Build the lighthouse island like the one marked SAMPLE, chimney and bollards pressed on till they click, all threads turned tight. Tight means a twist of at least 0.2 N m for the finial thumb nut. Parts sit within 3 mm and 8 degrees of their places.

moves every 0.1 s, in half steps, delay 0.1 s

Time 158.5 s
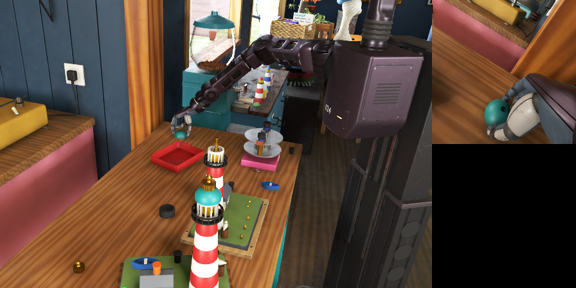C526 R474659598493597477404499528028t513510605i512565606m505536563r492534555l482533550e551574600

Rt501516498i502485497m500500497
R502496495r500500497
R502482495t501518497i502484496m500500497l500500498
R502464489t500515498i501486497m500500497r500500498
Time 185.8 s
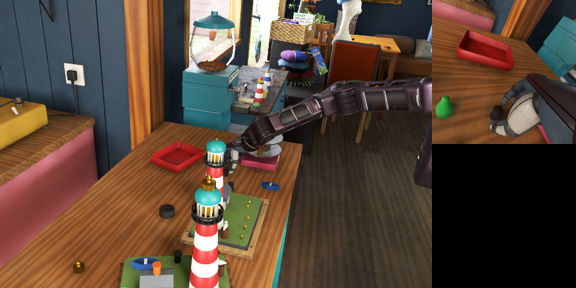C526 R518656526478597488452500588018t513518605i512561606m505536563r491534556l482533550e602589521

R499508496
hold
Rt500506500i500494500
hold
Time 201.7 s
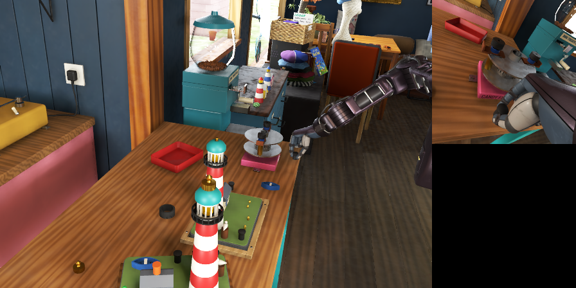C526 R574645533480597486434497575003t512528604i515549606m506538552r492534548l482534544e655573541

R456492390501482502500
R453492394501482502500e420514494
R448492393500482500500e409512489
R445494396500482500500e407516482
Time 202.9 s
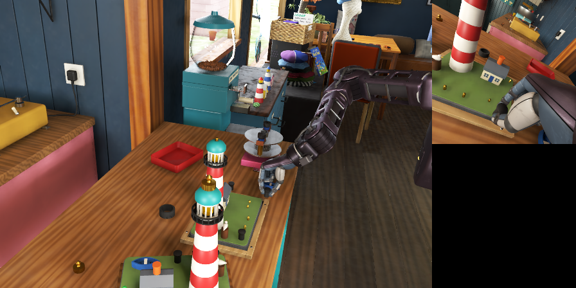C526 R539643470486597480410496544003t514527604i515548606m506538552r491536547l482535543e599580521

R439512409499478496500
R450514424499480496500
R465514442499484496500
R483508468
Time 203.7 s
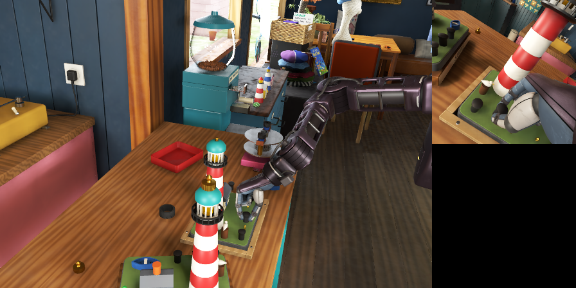C526 R527646450493597477404500529003t514527604i515548606m506538552r491536547l482535543e588584508

hold
hold
R502500499
hold
R502500499
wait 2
R502502499503500501500
R500504500505500502500
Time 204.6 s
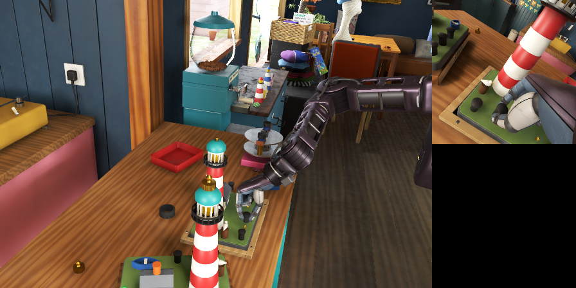C526 R527646451493597477404500529003t514527604i515548606m506538552r491536547l482535543e588584509

R501504497506500504500
R501504497506500504500
R501508497
R501512497
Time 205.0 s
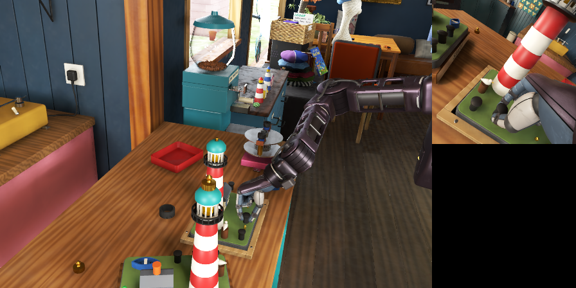C526 R527647451491598480404497529003t514527604i515548606m506538552r491536547l482535543e588585508

R499514498
R499514498
R501516497
R502518499
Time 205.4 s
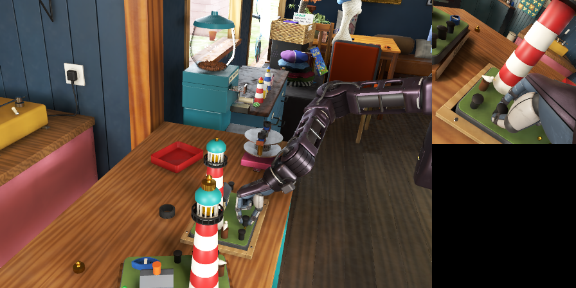C526 R527650451490598481404496528003t514527604i515548606m506538552r491536547l482535543e588587507

R502512499
Re497496499
hold
hold
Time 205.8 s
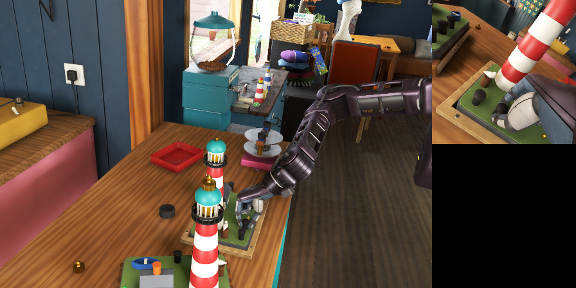C526 R527652451490598481404496529003t515528604i515549606m506538552r491536547l482535543e588588507

hold
Rt501507498i500492497
Rt500499500i500499500
Rt500498500i500502500
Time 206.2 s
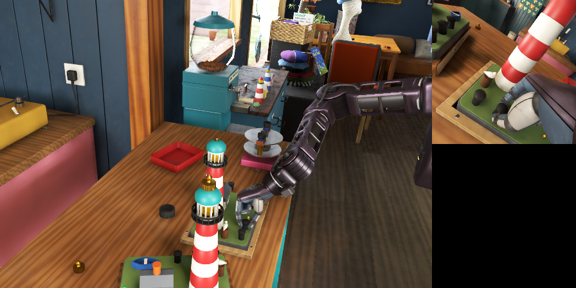C526 R527652451490598481404496528004t515527604i514549606m506538552r491536547l482535543e588587507

Rt500496500i500504500
Rt500491500i500510499m500499502r500500501l500500501
R499496498502502499500t499493500i499510499m500499506r500497503l501498504
R503482501504500499500t499497500i499506500m500498506r500498505l500499503
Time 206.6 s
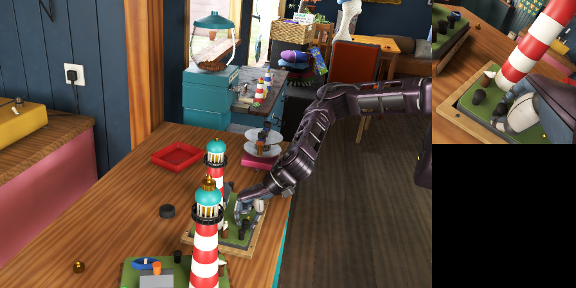C526 R527652451491598481404496529013t515521605i514556605m506537554r491536547l481535543e588587507

R503466503506500498500t499500500m500499506r500499503l501498504
R505464502508500497500t499500500i499499500m499500504r500500502l500500503
R508468497511500494500t499500500m499501503r500501503l500500501
R515482488516500492500m500501502l500500501
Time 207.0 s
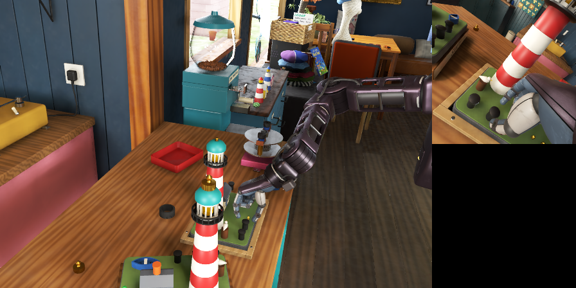C526 R528647452492599485404497529016t513519605i513560605m505536561r491534552l482533548e587584508

R519494481519500489500r500500503l500500501
R518500479519500489500
R516500484516500492500
R509504490511500496500l501500501e487492481
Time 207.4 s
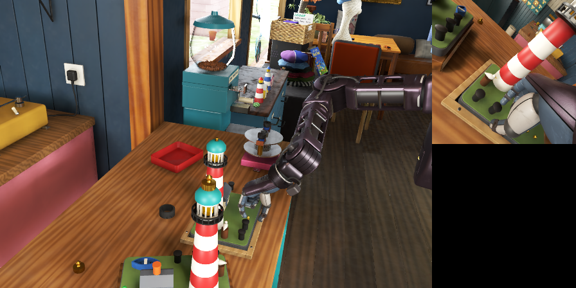C526 R531645449499600497404499528016t513519605i513559605m506537562r491534555l481534549e584581503

R505508496e494500489
R502512499e499504496
R502516499l500499501e502510499
R500518500e502510499
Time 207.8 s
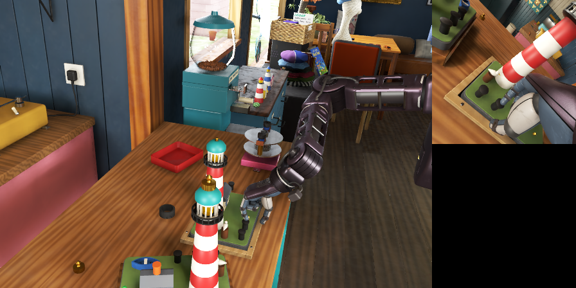C526 R532647449499600501404499528016t513519605i513559605m506537562r491534555l482533550e582580501

R503524501e501512497
R505530502
R505534502
R505534502i500502502
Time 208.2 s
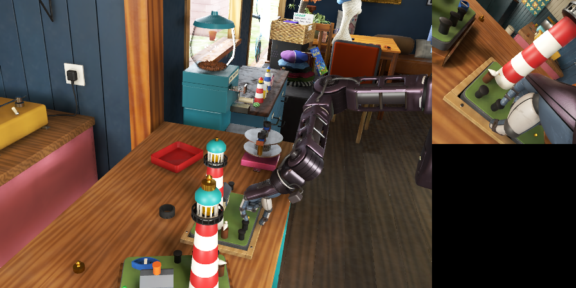C526 R531647449496600501404496528016t513519605i513558604m506537562r491534555l482533550e582581501

R505534502i499502502
Ri499503502
hold
Ri499504502
R505526502
R505508502
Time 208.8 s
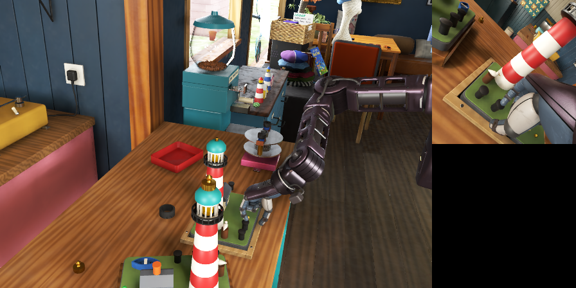C526 R532647449496600501404496528016t513519605i513558605m506537562r491534555l482533550e582581501

R505492509i500504502
R503476516498502494500
R504468537496502499500t500499500i500503501
R511476562494504502500i500499499e532474555
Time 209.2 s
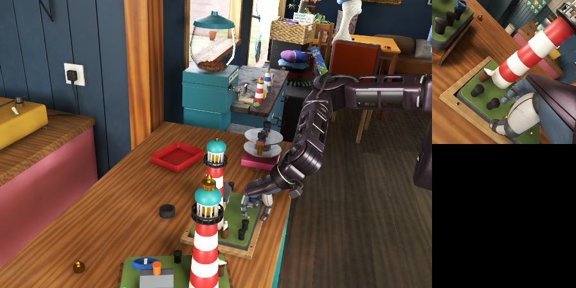C526 R532645451499600500404499529018t513519605i513563606m506537562r491534555l482533550e583580503

R513490586492504503500
R513502599491502503500i500498499
R511508606489500506500
R507510606487498506500e578494572
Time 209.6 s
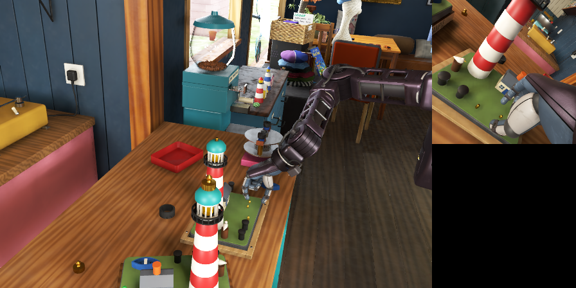C526 R534643472496600493405498531018t513518605i513561606m506537562r491534555l482533550e596576520

R499508606485496505500
R488506606485494505500
R478504601486496503500
R466504598488498502500
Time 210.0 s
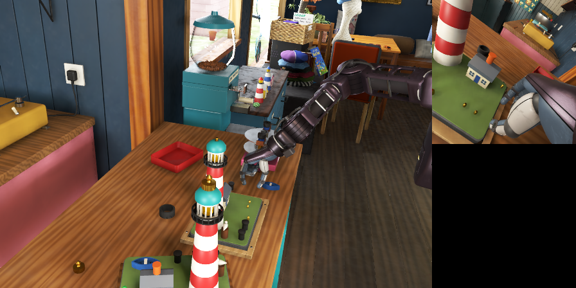C526 R532645493493598483404498528018t513518605i513561606m506537562r491534555l482533550e608575530

R464504585490500501500e499478503
R467504564492502501500e485480494
R476500540e487490494
R489500517e492500496
